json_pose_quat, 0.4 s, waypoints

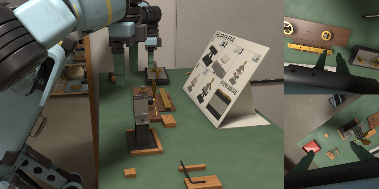R 345 -342 255, -1 0 -100, 34 94 0, 110. L 486 194 137, 0 0 -100, 11 99 0, 30. Base. Camera 295 -996 440, 12 93 -34, 99 -13 -2
{"right": {"position": [0.345, -0.342, 0.255], "rotation": [0.003, -0.172, -0.985, -0.002], "gripper": 0.110}, "left": {"position": [0.486, 0.194, 0.137], "rotation": [0.000, 0.057, 0.998, 0.000], "gripper": 0.030}, "base": [0.000, 0.000, 0.000]}

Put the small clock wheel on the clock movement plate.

{"left": {"position": [0.443, 0.036, 0.130], "rotation": [-0.003, 0.057, 0.998, -0.004]}}
